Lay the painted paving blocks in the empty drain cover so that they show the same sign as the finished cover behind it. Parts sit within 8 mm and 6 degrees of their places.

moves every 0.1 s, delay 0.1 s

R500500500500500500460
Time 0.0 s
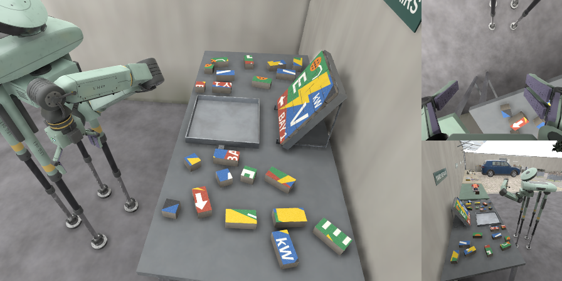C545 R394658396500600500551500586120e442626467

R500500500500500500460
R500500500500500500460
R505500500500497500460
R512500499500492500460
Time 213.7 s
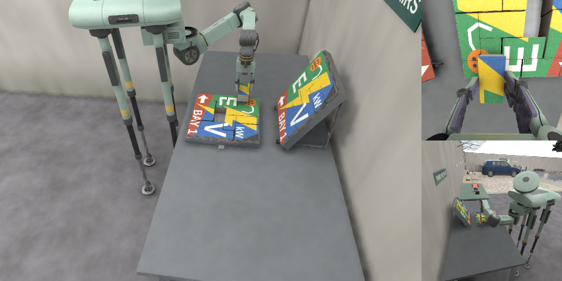C545 R533684527500600501401500516051e544631616

R456499452499499500500e518503441
R457499454499498500500
R463500460e507500447
R469500467e506508453
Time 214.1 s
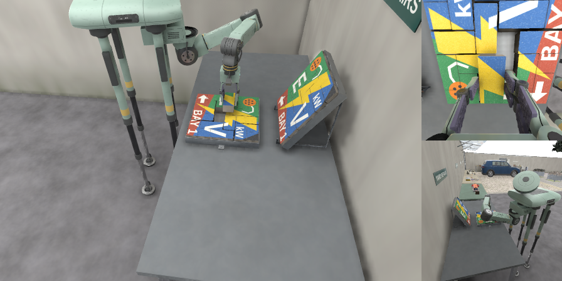C545 R515684508501600500401500514051e549631591

R478501476e504508467
R487501485
R493500492
hold
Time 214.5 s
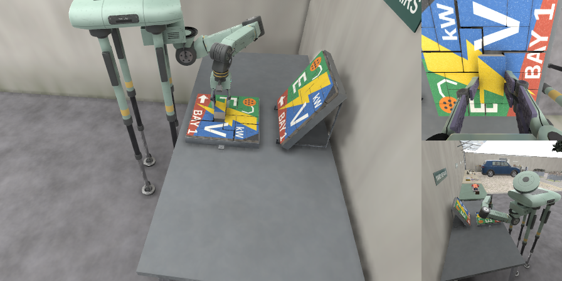C545 R508685501500600500401500514051e550632581

hold
R500499500
hold
hold
R499499500500499496500
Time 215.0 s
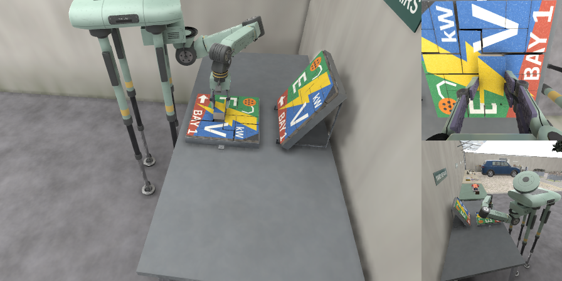C545 R508685501500600500401500514051e550632581

R497500500499499492500
R496501500499500490500e497495491
R497502500499500491500e501505488
R498504500499500494500
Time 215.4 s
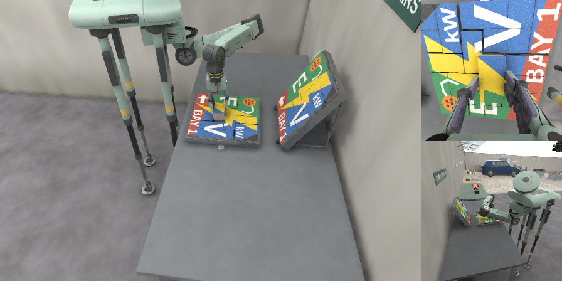C545 R506686501514599498402514513051e549631577

R498505500
R496504501
R494501501
hold
